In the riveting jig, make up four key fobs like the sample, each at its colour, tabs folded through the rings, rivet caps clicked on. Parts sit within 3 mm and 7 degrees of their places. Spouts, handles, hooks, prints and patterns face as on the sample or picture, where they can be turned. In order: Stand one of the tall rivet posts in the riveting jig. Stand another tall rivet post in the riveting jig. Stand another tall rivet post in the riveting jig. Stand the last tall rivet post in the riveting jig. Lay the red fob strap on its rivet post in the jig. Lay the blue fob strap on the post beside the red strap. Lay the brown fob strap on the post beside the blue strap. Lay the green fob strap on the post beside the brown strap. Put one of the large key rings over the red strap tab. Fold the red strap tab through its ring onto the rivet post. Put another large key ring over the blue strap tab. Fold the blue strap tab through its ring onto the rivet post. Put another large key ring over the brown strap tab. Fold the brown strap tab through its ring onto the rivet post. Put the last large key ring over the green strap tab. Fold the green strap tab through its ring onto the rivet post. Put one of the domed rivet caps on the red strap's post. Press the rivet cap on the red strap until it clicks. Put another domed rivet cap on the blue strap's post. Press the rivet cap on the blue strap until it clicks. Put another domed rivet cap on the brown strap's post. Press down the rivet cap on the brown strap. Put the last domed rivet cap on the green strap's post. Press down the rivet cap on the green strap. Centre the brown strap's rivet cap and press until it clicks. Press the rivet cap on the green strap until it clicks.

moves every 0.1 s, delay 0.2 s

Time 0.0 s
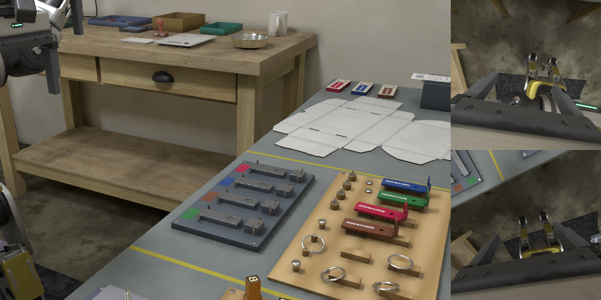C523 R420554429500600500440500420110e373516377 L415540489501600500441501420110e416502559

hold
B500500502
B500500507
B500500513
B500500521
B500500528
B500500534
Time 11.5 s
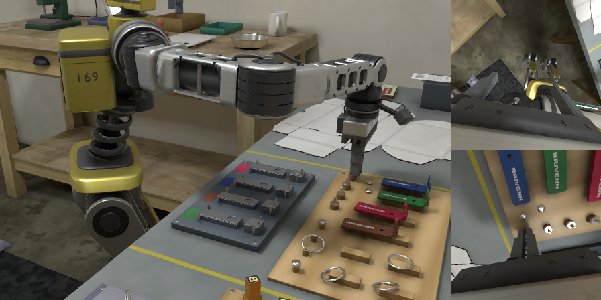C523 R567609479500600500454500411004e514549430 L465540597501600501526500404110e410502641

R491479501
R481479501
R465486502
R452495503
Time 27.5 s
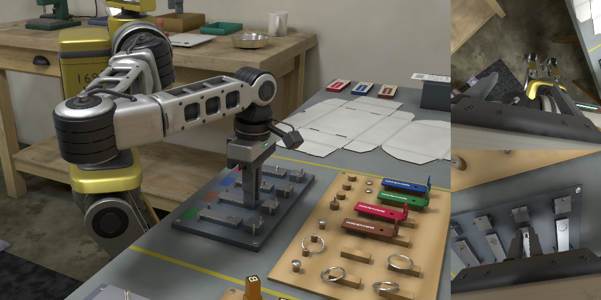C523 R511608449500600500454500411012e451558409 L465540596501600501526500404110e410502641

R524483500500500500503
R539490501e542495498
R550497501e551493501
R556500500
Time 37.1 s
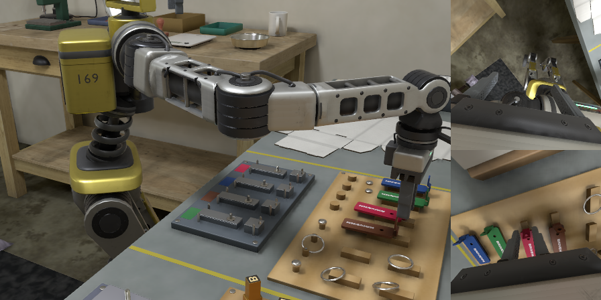C523 R577607435500600500448500414025e506554423 L465540597501600501526500404110e410502641

hold
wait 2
R500493500500500500504
R499485500
R496476503
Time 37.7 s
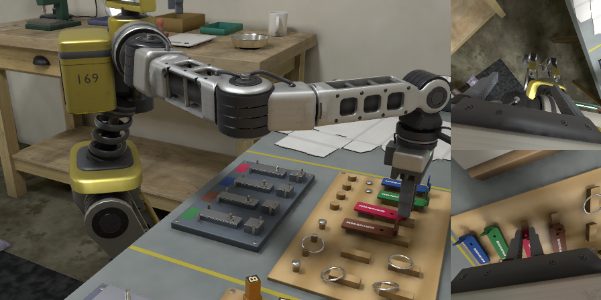C523 R577607435500600500448500414014e506554423 L465540597501600501526500404110e410502641

R492471508
R482477517500499501500
R473487526
R466496532500499500500
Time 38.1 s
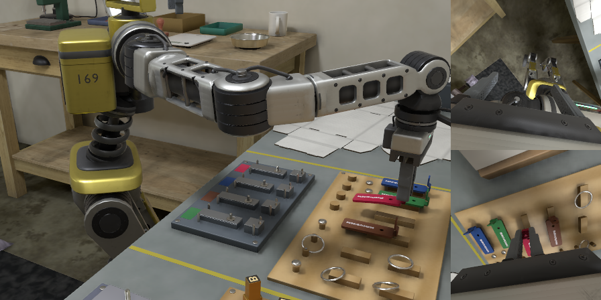C523 R575597437501600500448500414014e504552422 L465540596501600501526500404110e410502641

R463499536500498500500
R461500537
R461501537501499501500
R461501538501499501500
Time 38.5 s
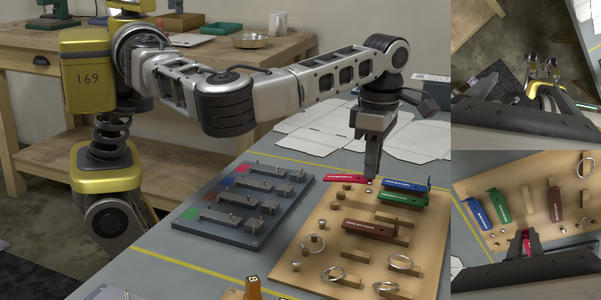C523 R560595451501600499450500413014e497552417 L465540596500600501526501404110e411502641

R461501538501498501500
R461500537
R463501536500498501500
R469507531
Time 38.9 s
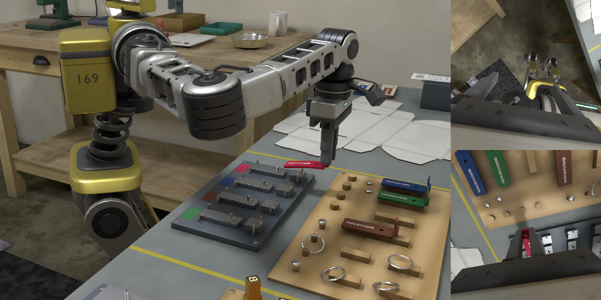C523 R544595467500600500452500412014e494552416 L465540597500600501526501404110e411502641

R476513524
R486516514
R494515506501500500500
R499509502
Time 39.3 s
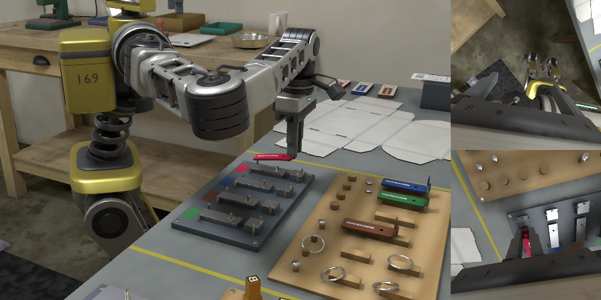C523 R532598479500600499454499411014e496553417 L465540597501600501526501404110e411502641

R500503500
hold
hold
R500500500
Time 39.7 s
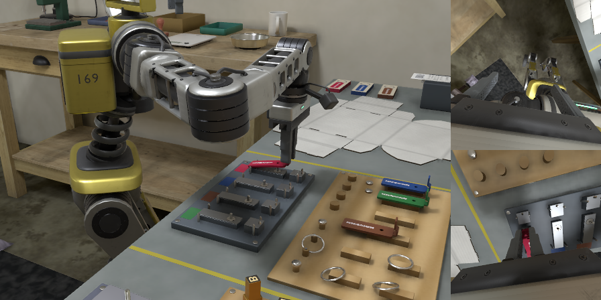C523 R531601479500600500453500412014e496553417 L465540597501600501526500404110e410502641

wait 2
R499502501500499500500
R499504501
R499505501500499500500
R499506501
R499506501
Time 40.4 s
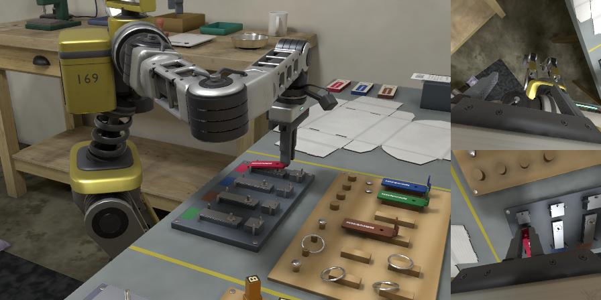C523 R531603480500600500454500411014e496553417 L465540597501600501526500404110e410502641

R500505500
R500503500
R500501500500500500511
hold
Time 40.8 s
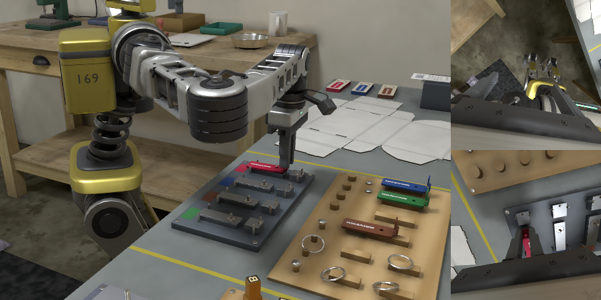C523 R531605480500600500455500411014e496554417 L465540597501600501526500404110e410502641

hold
hold
R500500500
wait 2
R500493500
R501484500
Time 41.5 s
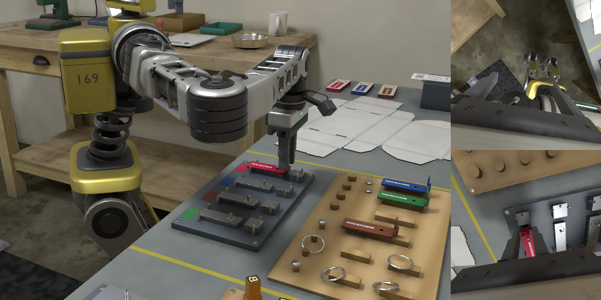C523 R530605480500600500455500411025e496554417 L465540597501600501526500404110e410502641

R506477498e504493501
R513476496
R527484493
R541494489
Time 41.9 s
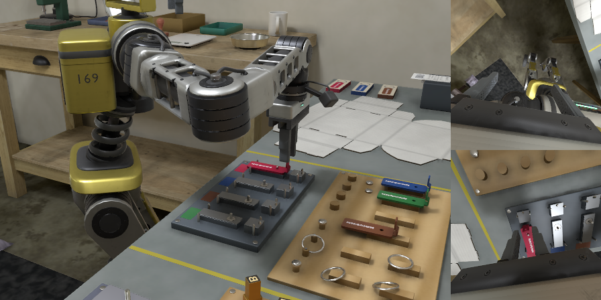C523 R532598479500600500455500411025e497552417 L465540597501600501526501404110e410502641

R550499486
R553500485
R554500485e523499515
R555501485e525498518
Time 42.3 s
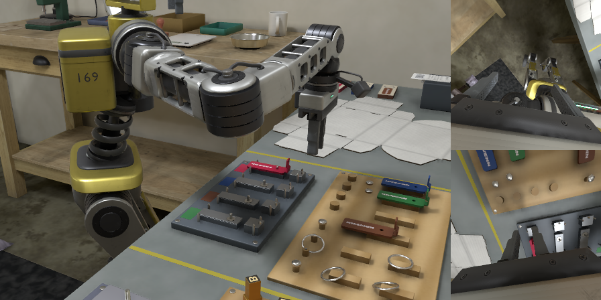C523 R550595475499600500455500411025e504553422 L465540596501600501526500404110e410502641

R556500485e525499521
R555500484e527499525
R555500484e528498529
R554501485e528497535
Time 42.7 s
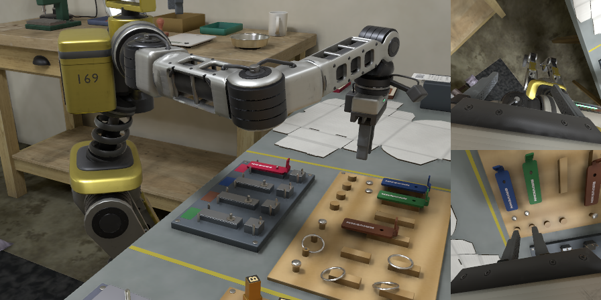C523 R573595468499600501455500411025e515552431 L465540597501600501526500404110e410502641

R547506488499501499500e525497535
R537510490
R522514493
R510516497
